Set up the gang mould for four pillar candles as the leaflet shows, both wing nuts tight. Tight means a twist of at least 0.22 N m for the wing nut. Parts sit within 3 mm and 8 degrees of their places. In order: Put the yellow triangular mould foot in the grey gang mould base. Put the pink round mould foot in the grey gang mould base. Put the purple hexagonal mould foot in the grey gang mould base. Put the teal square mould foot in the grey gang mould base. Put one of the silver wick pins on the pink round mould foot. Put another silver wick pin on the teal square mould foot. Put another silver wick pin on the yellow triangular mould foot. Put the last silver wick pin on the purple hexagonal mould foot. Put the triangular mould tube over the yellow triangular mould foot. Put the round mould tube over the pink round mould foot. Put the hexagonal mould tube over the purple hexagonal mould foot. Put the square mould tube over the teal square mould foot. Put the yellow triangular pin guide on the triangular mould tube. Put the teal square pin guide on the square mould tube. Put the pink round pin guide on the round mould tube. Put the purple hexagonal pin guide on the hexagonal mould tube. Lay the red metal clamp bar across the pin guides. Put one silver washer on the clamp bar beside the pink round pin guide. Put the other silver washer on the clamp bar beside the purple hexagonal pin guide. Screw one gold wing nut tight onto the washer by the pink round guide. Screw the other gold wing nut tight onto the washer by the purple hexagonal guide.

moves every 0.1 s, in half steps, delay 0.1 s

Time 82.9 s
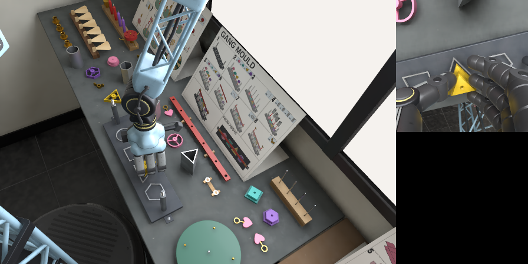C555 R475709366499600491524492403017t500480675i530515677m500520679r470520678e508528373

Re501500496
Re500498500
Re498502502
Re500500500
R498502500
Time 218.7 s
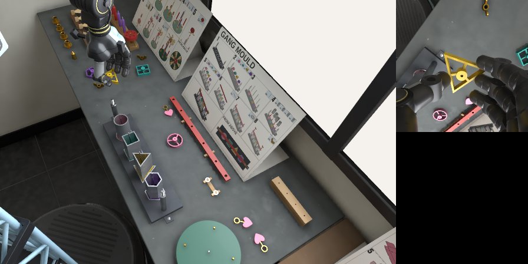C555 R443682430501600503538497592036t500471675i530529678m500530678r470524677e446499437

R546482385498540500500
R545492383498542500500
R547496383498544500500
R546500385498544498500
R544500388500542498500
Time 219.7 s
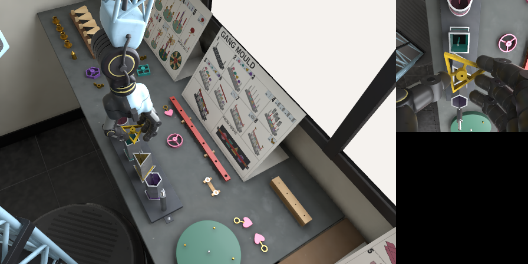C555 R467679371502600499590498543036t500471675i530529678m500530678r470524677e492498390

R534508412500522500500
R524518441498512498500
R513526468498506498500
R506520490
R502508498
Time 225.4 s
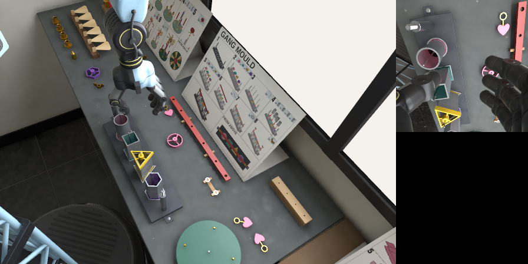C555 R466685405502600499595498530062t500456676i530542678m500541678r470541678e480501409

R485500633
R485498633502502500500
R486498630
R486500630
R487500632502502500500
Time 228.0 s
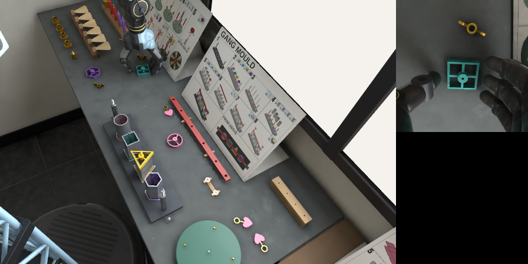C555 R459718480501600500596499527062t500456676i530542678m500541678r470541678e435539453

R500508498
hold
hold
hold
Rt500501500i500499500m500498500r500499500
R500502500t500505500i500495500m500495500r500495500
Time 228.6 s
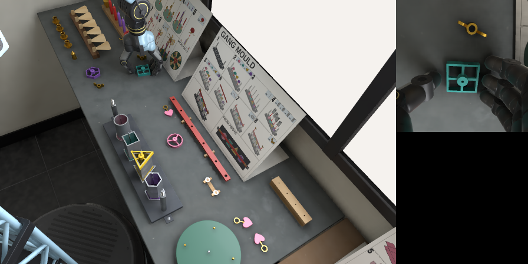C555 R459720480501600501596499527062t500456676i530542678m500541678r470541678e435540453

Ri500492500r500492500
R502502502i500495500m500495500r500496500
Rt500505500i500495500m500495500r500496500
Rt500505500i500496500m500495500r500496500
hold
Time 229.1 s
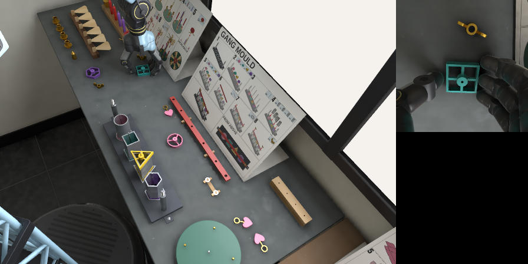C555 R459720480500600501596499527050t500461676i530534678m500534678r470534678e435540453

Rt500505500
R500502500500500498500t500502500r500501500
Rt500505499i500498500m500497499r500499500
Rt500508498i500496499m500495499r500497500
Rt500509498m500494499
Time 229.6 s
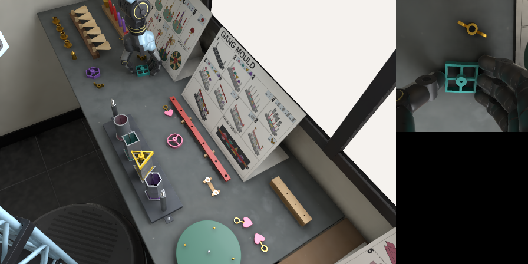C555 R459720480501600500596499527046t500463676i530531678m500533678r470532678e434540453

Rt500510498i500496499m500493499r500496499
R502498500i500496499
R502492500r500496499
R500484500
R500478500
R500476500
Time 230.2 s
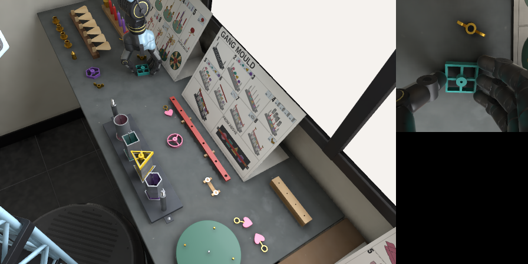C555 R459718480501600500596499526045t500464675i530530677m500532678r470531677e434538453

R500478502
R500486500
hold
hold
hold
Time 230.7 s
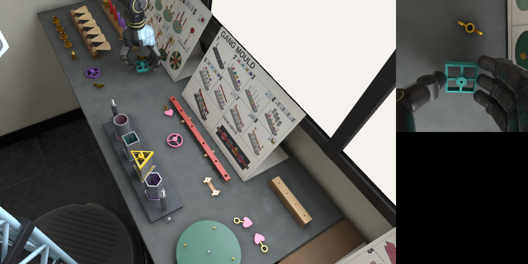C555 R459714480501600500596499527045t500464675i530530677m500532678r470531677e434535453

R500476498
R500450492
R503434458
R504436417498496500500
R508446392500494500500
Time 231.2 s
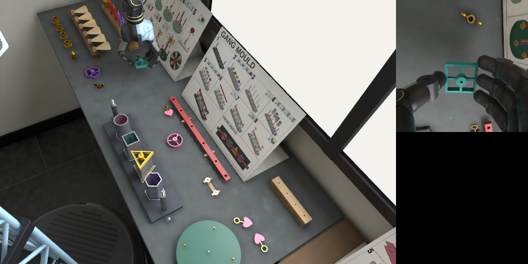C555 R459704474502600500596498527045t500464675i530530677m500532678r470531677e435525451

R508456379500492500500
R506466372498492502500
R506468372498492502500
R508472371498490500500
R508472371498490500500
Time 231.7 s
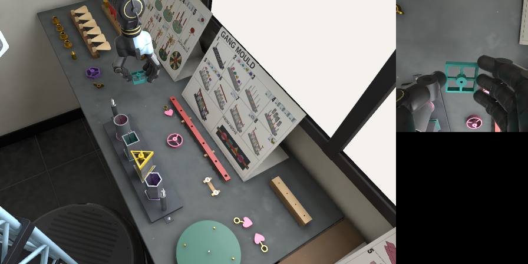C555 R461693442502600501594498534045t500465675i530530677m500532678r470531677e455509436

R506474370498490500500
R508472369498490500500
R506474370498490502500
R506472372500490502500
R506474372500492500500
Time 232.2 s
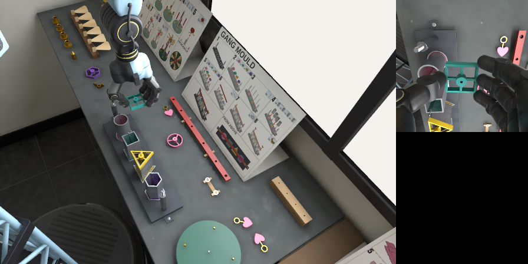C555 R463686408502600501590498543045t500465675i530530677m500532678r470531677e475502416

R506476374498492500500
R504482388498494500500
R506490406498496500500
R504506436
R500520463
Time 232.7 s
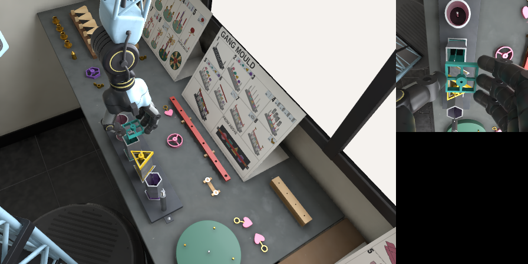C555 R464681379502600501587498549045t500465675i530530677m500532678r470530677e490500395

R501518485500500500500
hold
hold
hold
R486502518
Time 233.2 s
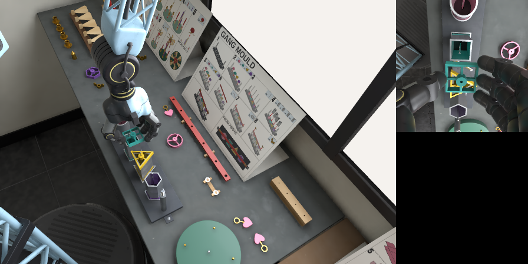C555 R464684376501600501587498549045t500465675i530530677m500532678r470531677e493504391

R474506532
R473508535
R479508527
R489506513
R497506503502500500500
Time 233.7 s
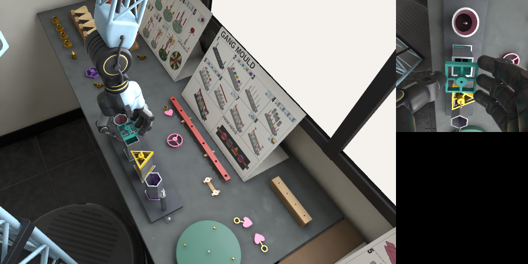C555 R459685382501600501587498549045t500465675i530530677m500532678r470531677e490506399

R500506500
R500508500
R500510500m500492498
R500512500
R500512500
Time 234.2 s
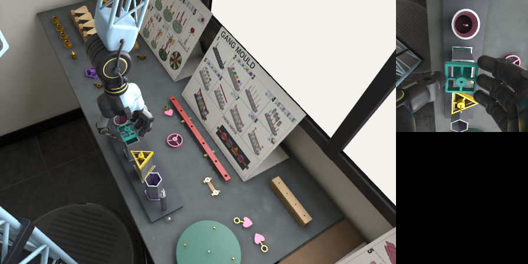C555 R459687382502600502587498549045t500464675i530530677m500532678r470530677e491508399

R500514500
R502518500
R504520499
R503520497
R503518497
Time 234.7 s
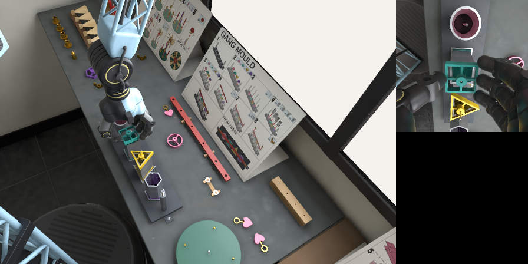C555 R459692382502600502587498549044t500464675i530530677m500532678r470530677e492513399

R504512499
R502510500
R498508500
R498508500
R500508500
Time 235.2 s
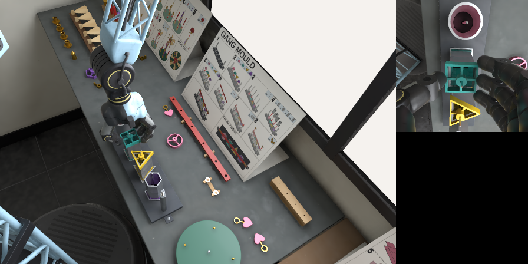C555 R460695382502600502587498549044t500464675i530530677m500532678r470530677e493517399

R500508500
hold
hold
R500502500t500506499i500497500m500494499
Rt500502500i500499500m500498500r500499500
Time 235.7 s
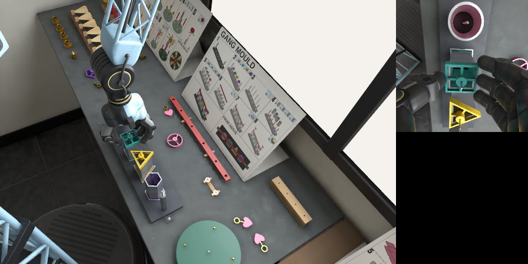C555 R460696382502600502587498549044t500464675i530530677m500532678r470530677e493518400

Rt500499500i500501500m500501500r500501500
hold
R500498500t500499500i500501500m500501500r500501500
R500492500t500499500i500501500m500501500r500501500
R500476500t500497500i500504500m500503500r500504500
R502460502500496500500t500492500i500509500m500507500r500509500
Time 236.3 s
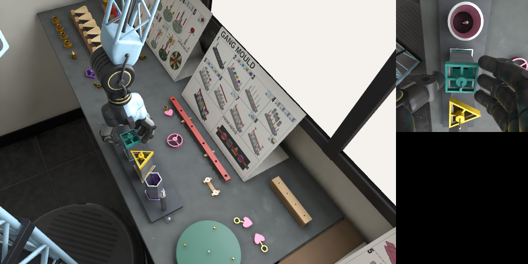C555 R460696382502600502587498549048t500462676i530532678m500534678r470532678e493517400

R523454509500478500500t500491500i500510500m500509500r500510500
R548458520500454500500t500494500
R561474525498430500500t500498500
R563492527498412500500
R561502525498406500500
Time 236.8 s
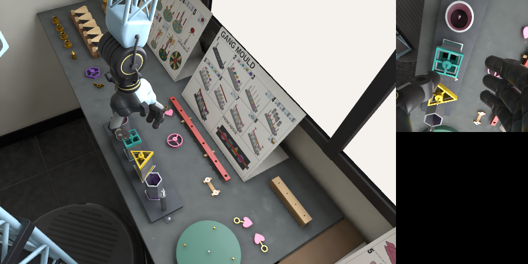C555 R470686386501600502562498579065t500455676i530542678m500543678r470542678e487503402

R559504524498406500500
R556508522500406498500
R555514525500406498500
R557524524500406498500
R556538522500410498500
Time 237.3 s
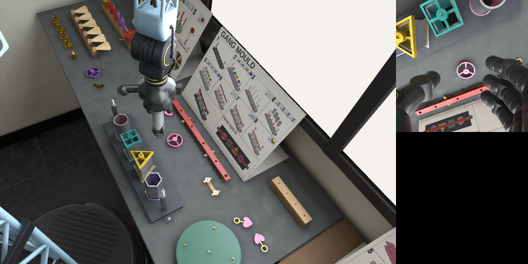C555 R483688392499600502487498599065t500455676i530542678m500543678r470542678e485504404

R542562515500434498500
R527578512500460500500
R510576508500482500500
R502558502
R500530498
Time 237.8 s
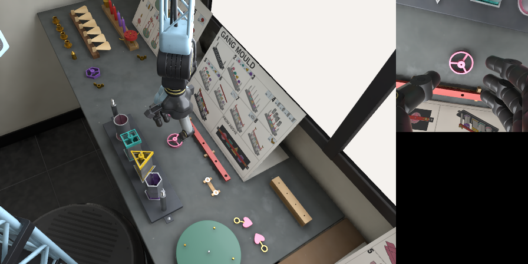C555 R493706396498600501438498579065t500455676i530542678m500543678r470542678e490522407

hold
R500500500
hold
R498504500
R500524500500502498500
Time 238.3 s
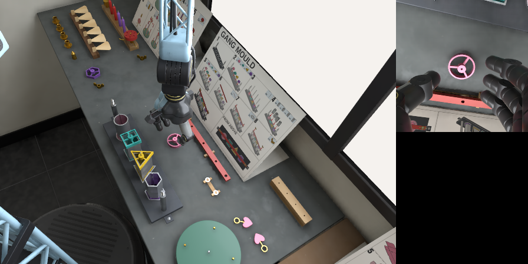C555 R493708396499600501439498579065t500455676i530542678m500543678r470542678e489524409

R502544500
R500546502
R500534502
R498524500
R500518500
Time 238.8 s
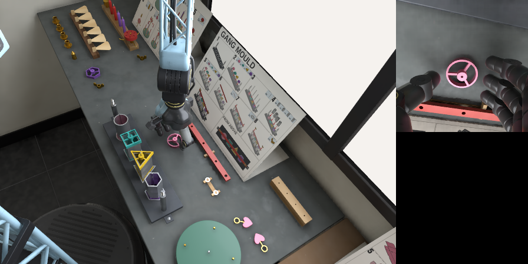C555 R493717396499600501439499580065t500455676i530542678m500543678r470542678e489533411

R500510500
R500506500
hold
R498502500
hold
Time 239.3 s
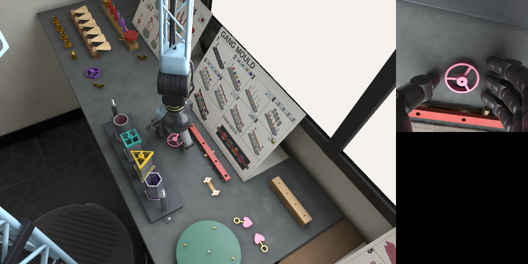C555 R493720396500600501439499580065t500455676i530542678m500543678r470542678e488536412

hold
Rt500502500i500499500m500498500r500499500
Rt500505500i500495500m500495500r500495500
R500502498
Rt500505500m500495500
Rt500505500i500496500m500495500r500496500
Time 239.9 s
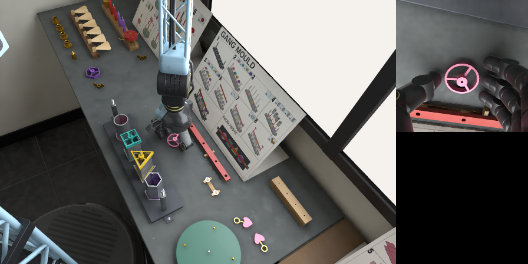C555 R493720396500600501439499580058t500458676i530538678m500539678r470538678e488536412

Ri500496500m500495500r500496500
R500502500t500505500r500496500
Rt500502500i500499500m500499500r500499500
Rt500506499i500498500m500497499r500498500
Rt500510498i500496499m500495499r500496499
hold
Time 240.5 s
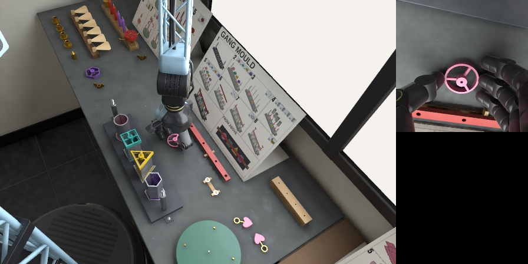C555 R493720396500600501439499580050t500462676i530534678m500535678r470534678e488536413

R500498500t500509498i500496499m500493499r500496499
R500492500i500497500m500492499
R500484500t500507499r500498500
R500478500t500505500m500492499r500499501
R500476500t500503500i500501501m500493499r500501501
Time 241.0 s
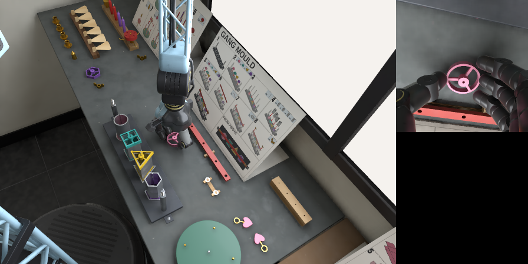C555 R493717396500600501439499580048t500466675i530529677m500537678r470529677e488534412

R500478500t500502500i500502501m500494499
R500486500t500501499r500502500
Rt500501500i500502500m500495499r500502500
R500500500t500501500r500502500
Rt500501500i500502500
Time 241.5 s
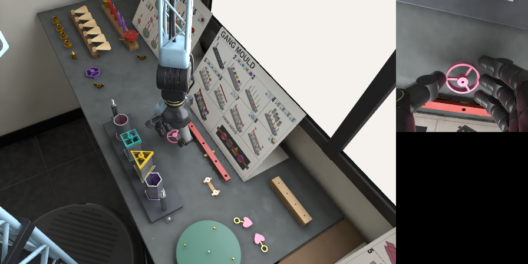C555 R493714396500600501439499580050t500463676i530532678m500536678r470532678e488530411

R500496500
R500476500m500495499
R498454500500502500500t500503499i500499500
R490426500500514500500
R477410497500528500500t500504499m500495499r500499500
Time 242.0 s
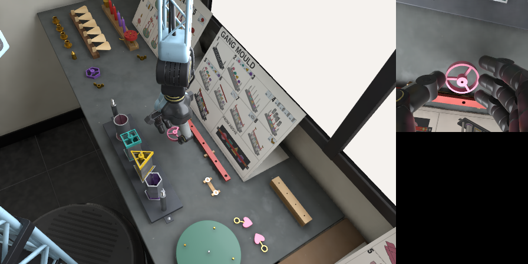C555 R493707396500600501441499581049t500463676i530532678m500536678r470532678e488525411

R460418497500552500500
R446436496500574502500
R439454495500586502500
R441464493500588502500
R439472493500588502500
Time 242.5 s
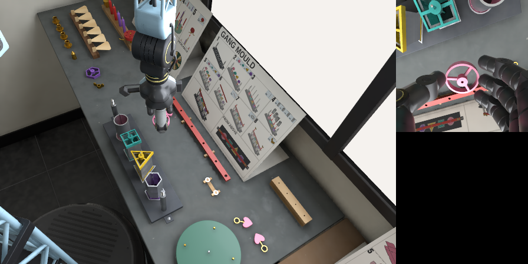C555 R479688394501600501504499600049t500463676i530532678m500536678r470531678e482504410

R437476494500588502500
R435478494500586500500t500503499r500501500
R431480495500584500500m500496499e502484489
R429482493500580502500e505492487
R431484493502570502500t500503500m500495499e503500493
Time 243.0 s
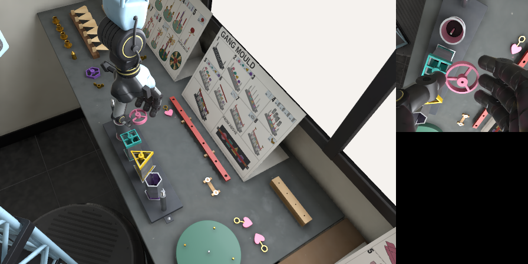C555 R464683393502600500569498572049t500463676i530532678m500536678r470532678e480501409

R446496496502546500500t500504500m500494499r500499500e504510501
R465510498500522500500t500505499i500499500
R485512497
R496506499t500504499m500495499
R500500500500500502500t500502499i500501500
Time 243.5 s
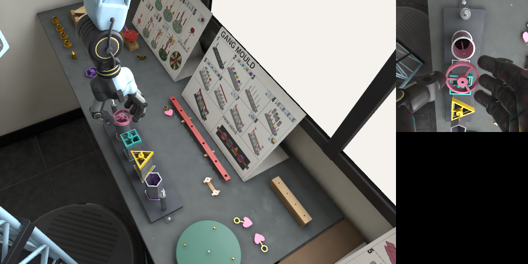C555 R454683392502600500587498549049t500464676i530531678m500536678r470531678e481503409

Rt500502500m500496500r500501500
Rt500501500
R498500502t500503500m500495499
R490504519
R481508535498500500500
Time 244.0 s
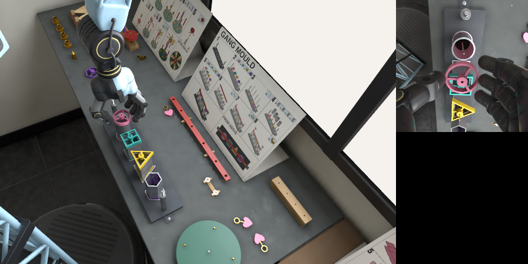C555 R454683393501600501587499549049t500463676i530532678m500535678r470532678e482503409

R480510539
R487510532498500500500
R493508514t500503499
R498506502m500496499
R500506500t500502499
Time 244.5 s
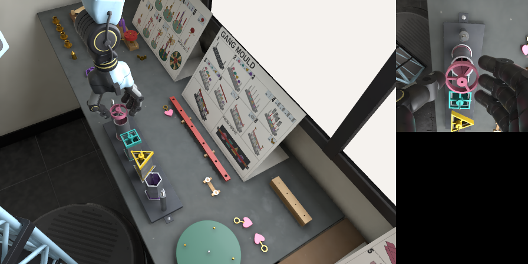C555 R450686400501600499587500549049t500463676i530532678m500535678r470532678e476505417

R500508500
R500510500t500504499m500495499r500499500
R500512500t500506499i500499500
R500512500t500507499i500498500m500494499r500498500
R500514500
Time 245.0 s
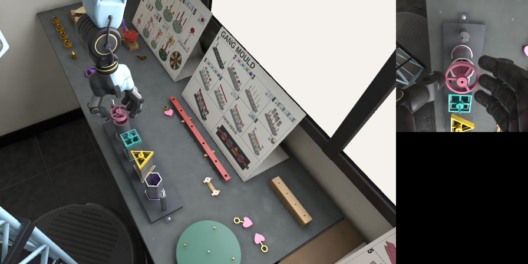C555 R450688400501600499587500549049t500463676i530531678m500535678r470532678e476507417

R500518498t500505499i500499500m500495499
R500520498t500503499i500501500r500501500
R500520500t500502500m500495499
R500516502t500501500i500502500r500502500
R500514500m500496499
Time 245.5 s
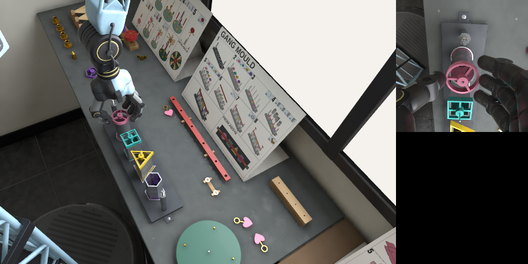C555 R450693400501600499587500549049t500464676i530531678m500536678r470531678e478512418

R500510500t500501500m500496500
R500508500
R500508500t500503499m500495499
R500508500m500495499
R500506500m500496499
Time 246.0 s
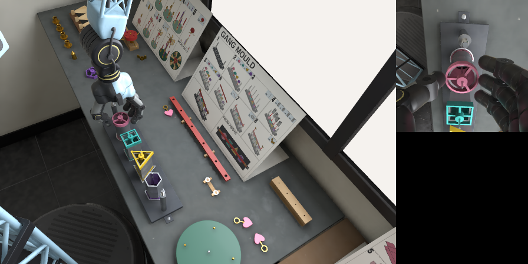C555 R450696400501600499587500549049t500463676i530532678m500535678r470532678e479516419

R500504498m500496499
Ri500499500m500495499r500499500
Rt500504499
Rm500494499
Rt500503500m500495500
